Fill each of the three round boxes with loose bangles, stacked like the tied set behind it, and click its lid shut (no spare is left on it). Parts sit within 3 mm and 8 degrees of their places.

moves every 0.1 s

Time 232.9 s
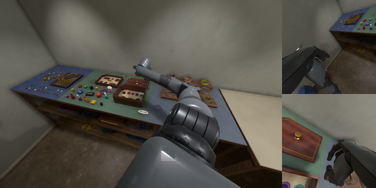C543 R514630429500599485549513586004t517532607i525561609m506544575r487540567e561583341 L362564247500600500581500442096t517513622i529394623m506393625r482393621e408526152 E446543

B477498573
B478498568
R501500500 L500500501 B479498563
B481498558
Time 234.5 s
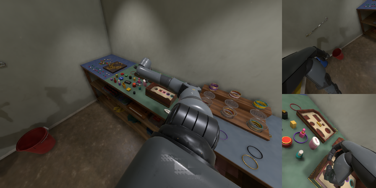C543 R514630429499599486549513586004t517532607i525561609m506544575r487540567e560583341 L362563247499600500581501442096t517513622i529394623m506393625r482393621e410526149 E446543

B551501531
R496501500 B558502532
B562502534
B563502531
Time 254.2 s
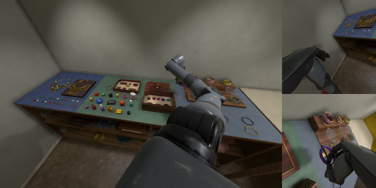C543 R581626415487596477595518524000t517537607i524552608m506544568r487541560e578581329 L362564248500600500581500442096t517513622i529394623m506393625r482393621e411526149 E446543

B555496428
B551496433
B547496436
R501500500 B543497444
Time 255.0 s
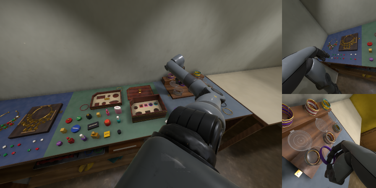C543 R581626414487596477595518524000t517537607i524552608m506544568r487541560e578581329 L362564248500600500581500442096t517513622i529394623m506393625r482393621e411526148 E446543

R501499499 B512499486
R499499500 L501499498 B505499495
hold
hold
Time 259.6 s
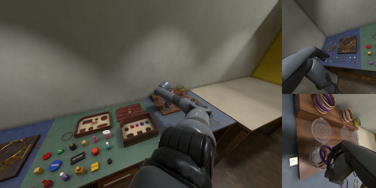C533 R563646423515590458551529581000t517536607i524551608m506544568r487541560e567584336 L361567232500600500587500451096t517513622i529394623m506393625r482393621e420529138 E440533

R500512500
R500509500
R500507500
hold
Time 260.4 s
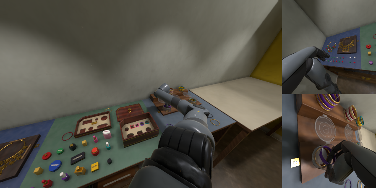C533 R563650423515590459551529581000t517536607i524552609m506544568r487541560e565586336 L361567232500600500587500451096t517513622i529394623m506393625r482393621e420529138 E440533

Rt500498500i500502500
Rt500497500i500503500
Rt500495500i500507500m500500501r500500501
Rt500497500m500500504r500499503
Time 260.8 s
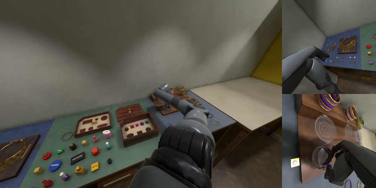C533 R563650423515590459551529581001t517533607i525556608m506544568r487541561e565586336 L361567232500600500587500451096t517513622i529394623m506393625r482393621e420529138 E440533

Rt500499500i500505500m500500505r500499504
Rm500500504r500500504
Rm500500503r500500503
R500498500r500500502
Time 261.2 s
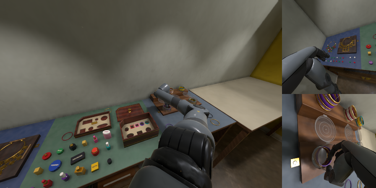C533 R563650423515590459551529581004t517532607i525561608m506544574r487540565e565586336 L361567232500600500587500451096t517513622i529394623m506393625r482393621e420529138 E440533

R500496500
R500495500
R500496500
hold
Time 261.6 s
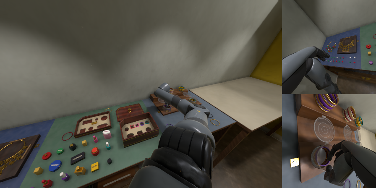C533 R563649424515590459551529581004t517532607i525561608m506544575r487540566e566585336 L361567232500600500587500451096t517513622i529394623m506393625r482393621e420529138 E440533

R500499499
hold
hold
R500496500
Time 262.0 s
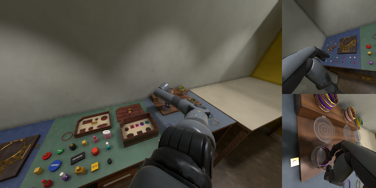C533 R563649423515590459551529581004t517532607i525561608m506544575r487540566e566585336 L361567232500600500587500451096t517513622i529394623m506393625r482393621e420529138 E440533

R499491500
R494483500500499500500
R487478500500497500500
R472479499501493502500
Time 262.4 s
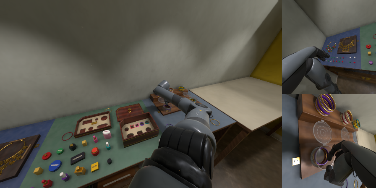C533 R560642423516590459549529582004t517532607i525561608m506544575r487540566e567583336 L361567232500600500587500451096t517513622i529394623m506393625r482393621e420529138 E440533

R458484498502490503500e501496500
R451491498503488504500e498500502
R449496499503487505500e495502504
R449500499502487505500
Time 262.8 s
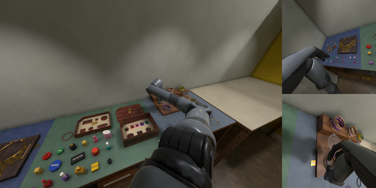C533 R540638423517592466532528591004t517532607i525561608m506544575r487540566e567583336 L361567232500600500587500451096t517513622i529394623m506393625r482393621e420529138 E440533

R449502499503487504500
R449504499503487504500
R449505499503487505500
R450506498503487505500
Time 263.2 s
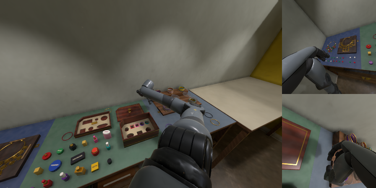C533 R518639423518595473512525596004t517532607i525561608m506544575r487540566e561585339 L361567232500600500587500451096t517513622i529394623m506393625r482393621e420529138 E440533

R450508498503487505500
R450508499503487505500
R450508499503487505500
R450508499503487505500
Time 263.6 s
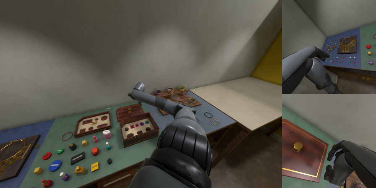C533 R495643422516597480491521597004t517532607i525561608m506544575r487540566e553589342 L361567232500600500587500451096t517513622i529394623m506393625r482393621e420529138 E440533

R450509499503487505500
R451509499503488505500
R451510499503488505500
R451510500503487505500
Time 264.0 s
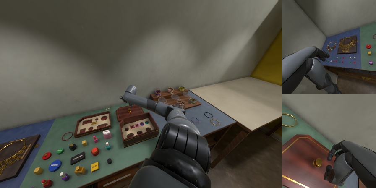C533 R473647422512598487471516594004t517532607i525561608m506544575r487540566e542594344 L361567232500600500587500451096t517513622i529394623m506393625r482393621e420529138 E440533

R451510499503487505500
R451511499503487505500
R451511499503487505500
R451511499504487505500
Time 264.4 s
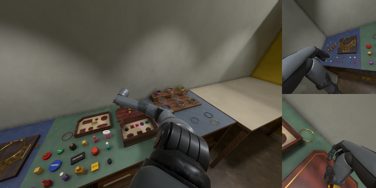C533 R451652421508599493451510587004t517532607i525561608m506544575r487540566e528597345 L361567232500600500587500451096t517513622i529394623m506393625r482393621e420529138 E440533

R452510499504488504500
R455510500503489504500
R459509500503489504500
R467508499502491504500
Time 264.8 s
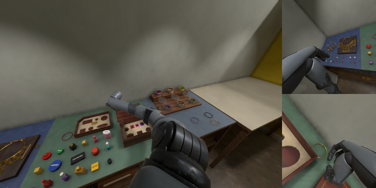C533 R431656421503600498436503577004t517532607i525561608m506544575r487540566e513598344 L361567232500600500587500451096t517513622i529394623m506393625r482393621e420529138 E440533

R476506500502494503500
R488503500501497502500
hold
hold
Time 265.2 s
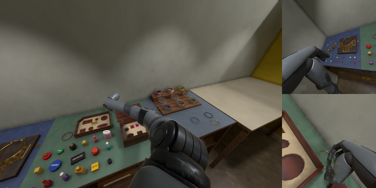C533 R424658420500600500431500573004t517532607i525561608m506544575r487540566e507598344 L362567232500600500587500451096t517513622i529394623m506393625r482393621e420529138 E440533

hold
hold
R500504499
R502513497
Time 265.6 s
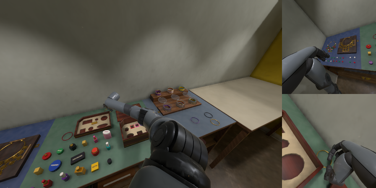C533 R424658420500600500432500573004t517532607i525561608m506544575r487540566e507598343 L361567232500600500587500451096t517513622i529394623m506393625r482393621e420529138 E440533

R503518497
R502517499
R500513500
R499508500
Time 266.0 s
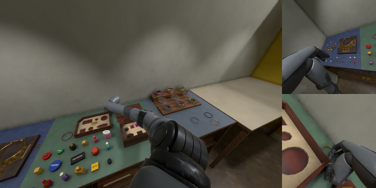C533 R425665420500600500432500573004t517532607i525561608m506544575r487540566e506600342 L361567232500600500587500451096t517513622i529394623m506393625r482393621e420529138 E440533

R500504499t500505500i499496500
Rt500504501
R500502500i500496501
Rt500502501i499496501
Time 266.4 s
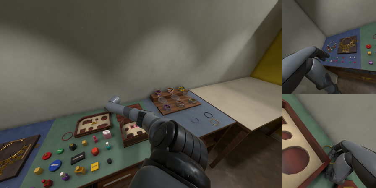C533 R425666420500600500432500573000t517536607i525557609m506544575r487540566e505600342 L361567232500600500587500451096t517513622i529394623m506393625r482393621e420529139 E440533

Rt500502500i499495500
Rt500503500i499495500
Rt500503500
Rt501500500i500499500
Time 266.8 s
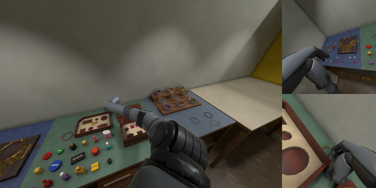C533 R425666420500600500432500573000t517537607i524552609m506544575r487540566e505600342 L361567232500600500587500451096t517513622i529394623m506393625r482393621e420529139 E440533

Rt501502499i500498498m500500498r500500499
Rt501504498i500496497m500500497r500500497
Rm500500497
Ri500495498m500500497r500500497
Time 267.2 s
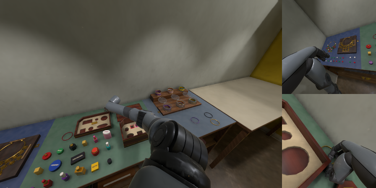C533 R425666420500600500432500573000t517538607i524552608m506544572r487540564e505600342 L361567232500600500587500451096t517513622i529394623m506393625r482393621e420529139 E440533

Rm500500497r500500497
Rm500500497r500500497
Rm500500497r500500497
hold
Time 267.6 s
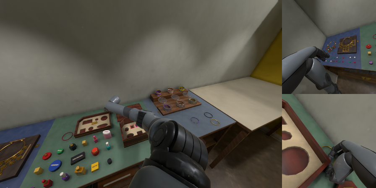C533 R425666420500600500432500573000t517538607i524552609m506544568r487540560e505600342 L361567232500600500587500451096t517513622i529394623m506393625r482393621e420529139 E440533

Rm500500497r500501497
R501496500
R501485499m500500497
R503471500499502499500t501505498m500501498r500501499
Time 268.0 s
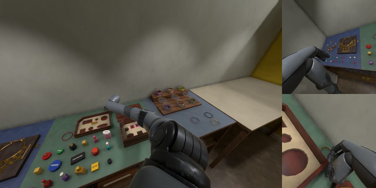C533 R425662419500600500432500573000t517538607i524551609m506544565r487541557e507600342 L362567232500600500587500451096t517513622i529394623m506393625r482393621e420529138 E440533

R506461500499505498500
R510455500498507498500
R516452500497507498500
R523454500497508498500
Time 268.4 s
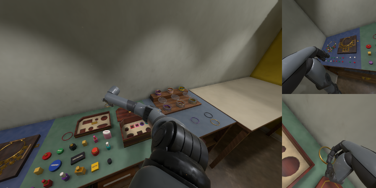C533 R431642420503600497440504580000t517538607i524551609m506545564r487542557e514596346 L361567232500600500587500451096t517513622i529394623m506393625r482393621e420529138 E440533

R530457501497508497500
R537464501497508497500
R543470500497508497500
R547477500497508497500
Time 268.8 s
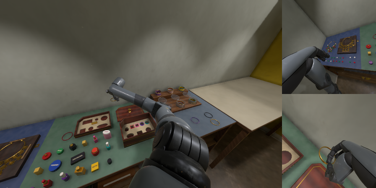C533 R447627420506600493451509587000t517538607i524551609m506545564r487542557e526592348 L361567232500600500587500451096t517513622i529394623m506393625r482393621e420529138 E440533

R550483501497508498500e536489500
R551489501497508498500
R552494501497508497500
R553498501497508497500
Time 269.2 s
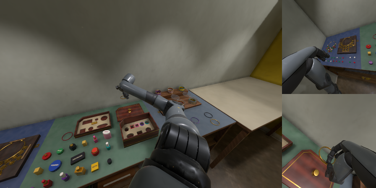C533 R470623421508599488462514592000t517538607i524551609m506545564r487542557e542588347 L361567232500600500587500451096t517513622i529394623m506393625r482393621e420529138 E440533

R553500501497508497500
R553502501497508497500
R552505501497508497500
R551507501497508497500
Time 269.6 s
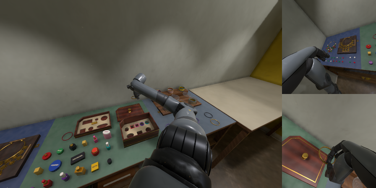C533 R493624421510598483474519595000t517538607i524551609m506545564r487542557e555588342 L361567232500600500587500451096t517513622i529394623m506393625r482393621e420529138 E440533

R551508501497508497500
R551509501497508497500
R551510501498508497500
R551512501498508497500e518499487
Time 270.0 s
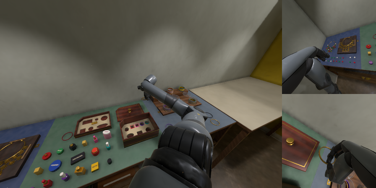C533 R516628422511597478487523596000t517538607i524551609m506545564r487542557e564589336 L361567232500600500587500451096t517513622i529394623m506393625r482393621e420529138 E440533

R551512501498508498500
R551513501497508498500
R551514502497508497500
R550513502498508497500
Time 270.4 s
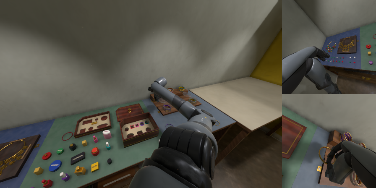C533 R538634422511596473499527596000t517538607i524551609m506545564r487542557e570589330 L361567232500600500587500451096t517513622i529394623m506393625r482393621e420529138 E440533

R550514501498508497500
R549514501498508497500
R546513501498508498500
R539511501498506498500e505495498
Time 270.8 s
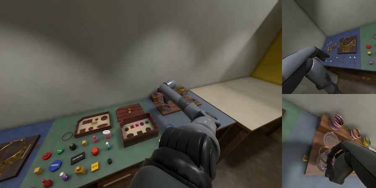C533 R559640423510594469512530595000t517538607i524551609m506545564r487542557e573589327 L361567232500600500587500451096t517513622i529394623m506393625r482393621e420529138 E440533

R530508501499505498500
R519505500
R508502500500501499500
hold
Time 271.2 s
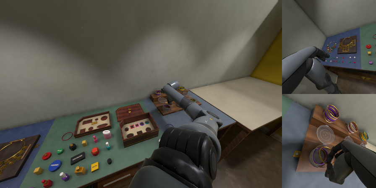C533 R566642423511594467516531594000t517538607i524551609m506545564r487542557e574588327 L361567232500600500587500451096t517513622i529394623m506393625r482393621e420529138 E440533

hold
hold
hold
R500506500503500499500
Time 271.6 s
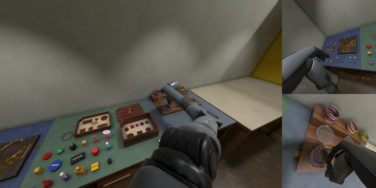C533 R566642423511594468516530594000t517538607i524551609m506545564r487542557e574588327 L361567232500600500587500451096t517513622i529394623m506393625r482393621e420529138 E440533

R500512500505500499500
R500515499505500499500
R500515500
R500513500
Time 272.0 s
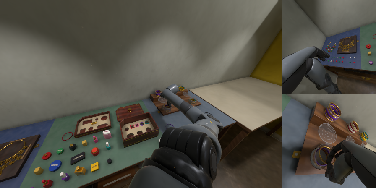C533 R566648423513596473516525596000t517538607i524551609m506545564r487542557e574591325 L361567232500600500587500451096t517513622i529394623m506393625r482393621e420529138 E440533

R500510500
hold
Rt501504499r500501500
Rt500501499i500499499
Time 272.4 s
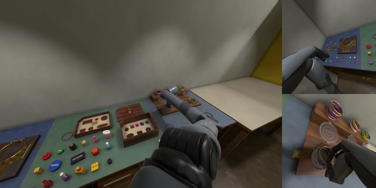C533 R566650423513596473516525596000t517538607i524551609m506545564r486542557e574592324 L361567232500600500587500451096t517513622i529394623m506393625r482393621e420529138 E440533

Rt500499500i500501500r500499500
Rt500498500i500502500r500499500
Rt500498500i500502500
Rt500494500i501508500m500499504r500499504
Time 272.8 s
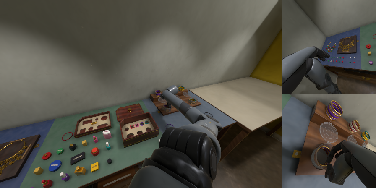C533 R566650423513596473516525596000t517536607i525554609m506545564r487542557e574592324 L361567232500600500587500451096t517513622i529394623m506393625r482393621e420529138 E440533

Ri501508500m500499507r500499505
Rt501497500m500499507r500499505
Rm500500506r500499506
Rm500500504
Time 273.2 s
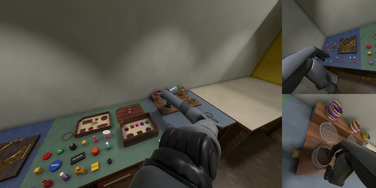C533 R566650423513596473516525596004t517532607i525561609m506544572r487540564e574592324 L361567232500600500587500451096t517513622i529394623m506393625r482393621e420529138 E440533

Rm500500503r500500503
R500498500
R500497500
R500496500
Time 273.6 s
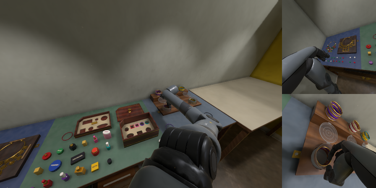C533 R566649423513596473516525596004t518532607i525561609m506543574r487540566e574592324 L361567232500600500587500451096t517513622i529394623m506393625r482393621e420529138 E440533

R500496500
R500497500
hold
hold
R501496500
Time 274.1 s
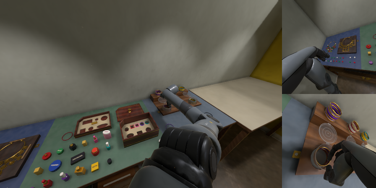C533 R566648423513596473516525596004t518532607i525561609m506543574r487540566e574591324 L361567232500600500587500451096t517513622i529394623m506393625r482393621e420529138 E440533

R500491498
R498487491501501500500
R496487481501503500500
R494493469503508500500
